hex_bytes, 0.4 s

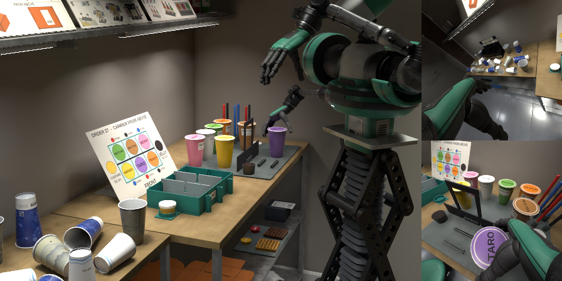R 306 629 2454, -1 85 -53, -95 16 28, 96, tips 15 -18 120, 21 111 121, 5 111 123, -13 112 119, -28 107 101. L 196 224 1477, 0 100 0, 93 0 37, 96, tips 15 12 123, 21 -106 124, 4 -106 125, -13 -107 122, -28 -104 102. Base. Camera 754, 0 26 97, 100 1 0

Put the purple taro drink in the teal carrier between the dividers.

85C7D97087785EB78600080080080080080080080080080080080080080780E7F8800800800800800800000800800800800800800800800800800800800800800800800800800
